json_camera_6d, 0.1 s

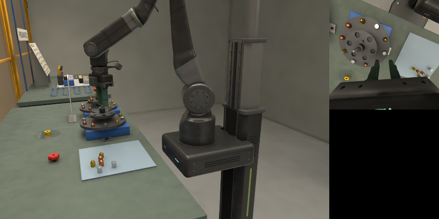R -258 -28 1050, 2 96 28, 72 18 -67, 26. Base. Camera 417, -2 -96 -27
{"arm": {"position": [-0.258, -0.028, 1.050], "rotation": [0.695, -0.213, 0.686, 0.718, 0.182, -0.672], "gripper": 0.026}, "base": [0.000, 0.000, 0.000]}

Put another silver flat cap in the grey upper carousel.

{"arm": {"position": [-0.242, -0.002, 1.005], "rotation": [0.756, -0.191, 0.626, 0.655, 0.193, -0.731], "gripper": 0.026}, "base": [0.000, 0.000, 0.000]}
